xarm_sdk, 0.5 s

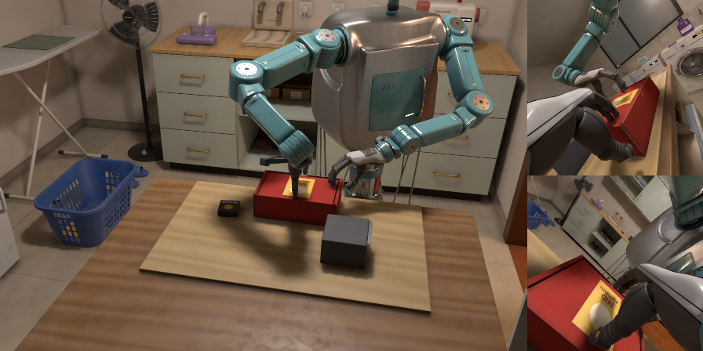R 278 -423 111, -15 14 -98, -80 56 20, 83, tips 18 -6 123, 21 92 125, 4 92 125. L 292 -291 81, -10 -49 -87, -6 87 -49, 57, tips 15 -11 124, 21 -83 125, 4 -83 125. Base. Camera 1405 -1009 834, -80 34 -49, 39 92 0
right.set_servo_cartesian([278.3, -423.1, 111.0, 168.4, 1.6, -125.4])
right.set_gripper_position(736)
right.move_thumb(17.9, -5.9, 122.9)
right.move_index(20.7, 92.2, 125.4)
right.move_middle(4.0, 92.2, 125.4)
left.set_servo_cartesian([291.6, -290.7, 81.5, -150.6, -6.6, -180.0])
left.set_gripper_position(508)
left.move_thumb(15.1, -10.7, 124.3)
left.move_index(21.4, -82.8, 125.1)
left.move_middle(4.2, -83.3, 124.9)
base.move(0.0, 0.0, 0.0)

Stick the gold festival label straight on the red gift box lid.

right.set_servo_cartesian([238.3, -389.9, 107.3, 168.1, 1.7, -125.3])
right.set_gripper_position(656)
right.move_thumb(14.2, 3.6, 123.4)
right.move_index(20.7, 92.4, 125.3)
right.move_middle(4.1, 92.4, 125.4)
left.set_servo_cartesian([291.3, -289.9, 74.8, -151.9, -7.0, -179.9])
left.set_gripper_position(489)
left.move_thumb(15.1, -10.3, 124.3)
left.move_index(21.4, -83.3, 125.1)
left.move_middle(4.1, -78.4, 125.3)
base.move(-0.2, 0.0, 0.0)
